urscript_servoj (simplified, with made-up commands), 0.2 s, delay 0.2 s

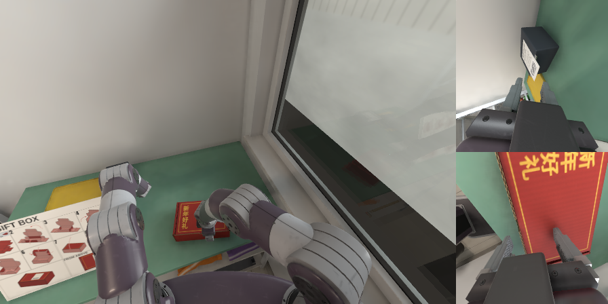R joints -45 22 71 59 -20 21 -32, 366 84 77, 19 2 -98, 98 9 19, 85. L joints 25 71 15 69 44 -45 -125, 586 553 118, 49 77 -42, -46 -19 -87, 40. Torso joints 792. Base. Camera 26 3 872, 72 0 -69, 1 -100 0
right: servoj([-0.7936, 0.3840, 1.2397, 1.0274, -0.3458, 0.3627, -0.5537])
right: rq_move(23)
left: servoj([0.4331, 1.2403, 0.2544, 1.2085, 0.7621, -0.7906, -2.1855])
left: rq_move(146)
set_torso([0.792])
set_base([0.000, 0.000, 0.0000])

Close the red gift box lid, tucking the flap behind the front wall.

right: servoj([-0.7901, 0.4092, 1.2260, 1.0234, -0.3219, 0.3644, -0.5801])
right: rq_move(26)
left: servoj([0.4423, 1.2640, 0.2441, 1.1814, 0.7818, -0.7977, -2.2069])
set_base([0.000, 0.000, 0.0003])
